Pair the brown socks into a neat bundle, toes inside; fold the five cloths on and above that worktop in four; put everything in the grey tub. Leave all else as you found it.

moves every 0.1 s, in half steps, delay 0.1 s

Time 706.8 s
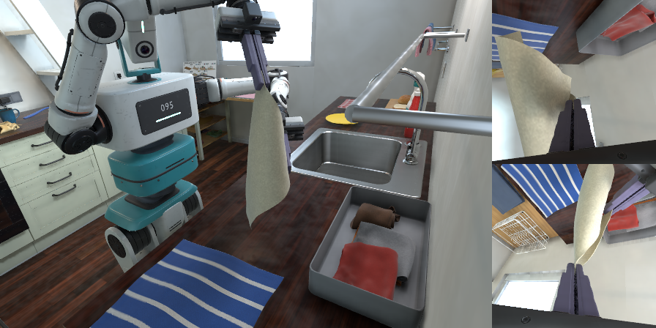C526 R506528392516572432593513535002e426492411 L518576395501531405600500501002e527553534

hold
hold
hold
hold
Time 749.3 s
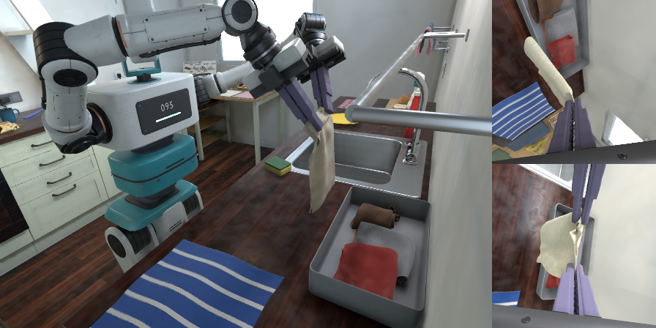C526 R534552392556583501574450455003e423507377 L543549412501568426573449454003e524532528

hold
hold
R505500495 L507502496
R512500490 L514502492
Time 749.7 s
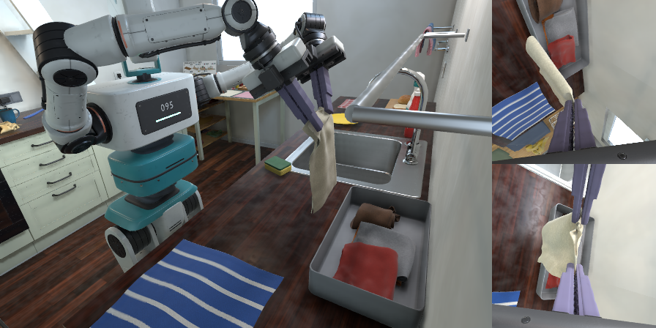C526 R534552392557582501574450455003e423507377 L544549412501568426573449454003e524532528

R517502487498500499500 L522504488499500498500
R520502484 L527506484
R524502483496502499500 L531508483499498496500
R528502482496502499500 L532512481
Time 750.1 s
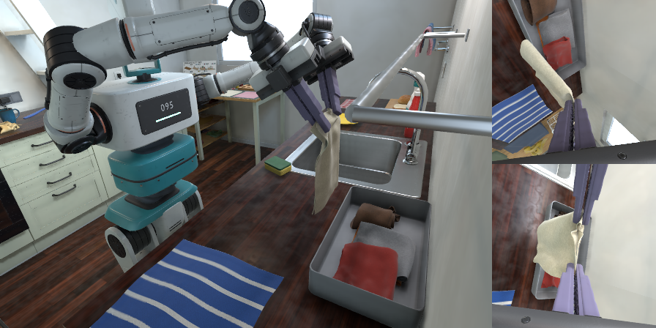C526 R538552389557582500574449455003e426509378 L548550409501567426572448454003e524532525

R528502482495502497500 L531514483499500496500
R526504482 L529514484499500496500
R524510483496502495500 L529518484496498495500
R524520483495502495500 L529524484496498493500
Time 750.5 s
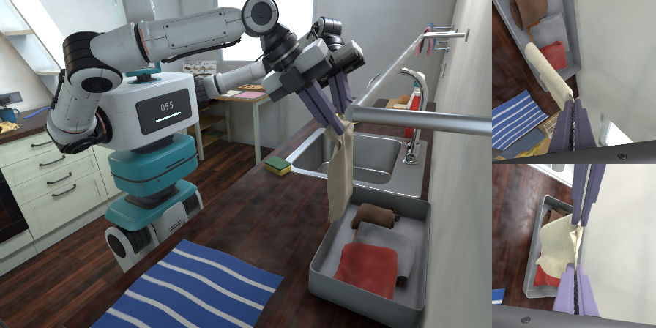C526 R544553386558582497573447456003e432511381 L554552405503566425571446455003e524534520

R522528483494502493500 L525530487496500493500
R517530487494502493500 L520534488498500494500
R512532490496500495500 L514532492498498494500
R509528493496500495500 L511530495498498494500
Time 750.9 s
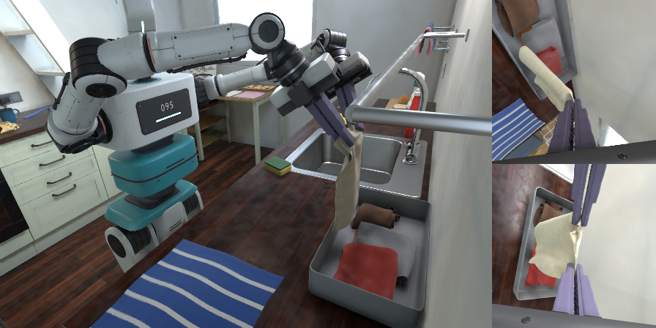C526 R549559383561579493570442457003e433514381 L559558402506564423569442456003e525538519

R505524495 L508526498497500497500
R501518498499500498500 L504520499499500496500
R499510498 L502512499
R499502498499500498500
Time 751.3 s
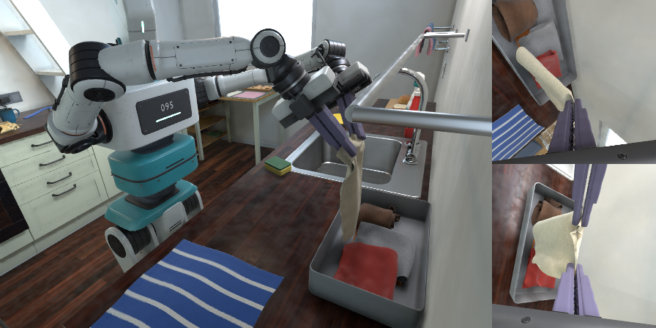C526 R550564383562578492569440458003e433515379 L560563401508563423567439457003e526541520

L501502502500500500500
hold
L502500501
hold
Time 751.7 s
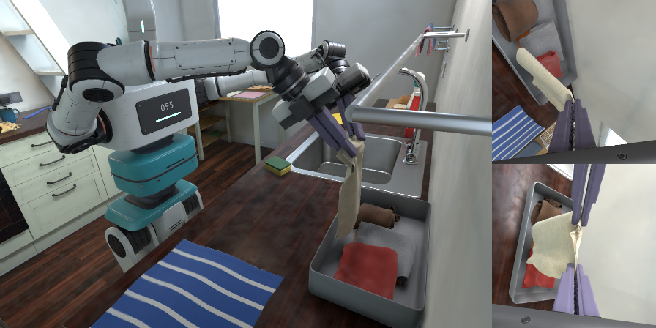C526 R550564382563577492568440458003e433515379 L560563401507563422567439457003e526541520

hold
hold
hold
hold
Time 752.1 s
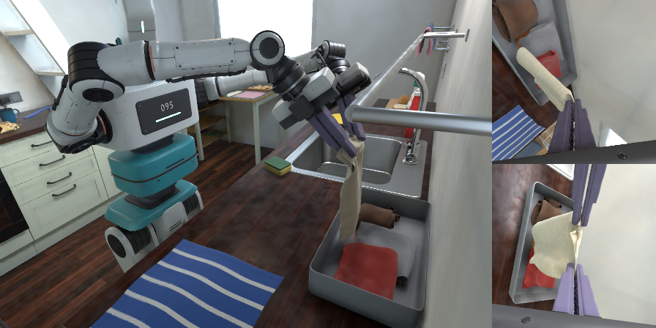C526 R550564382563577492568440458003e433515379 L560563401507563422567439457003e526541520

hold
hold
hold
R505502495499500498500 L508504498499500498500
R512506490 L514506492499500496500
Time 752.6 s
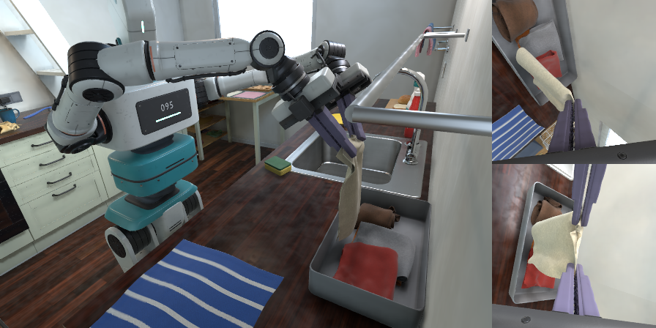C526 R550564382563577492568440458003e433515379 L560563401508563422567439457003e526541520

R518512489497500497500 L518512489498498494500
R518514489496500493500 L520516490496498495500
R514522490496500493500e500502500 L516524491496498493500
R512530490496500493500 L512530492498498492500
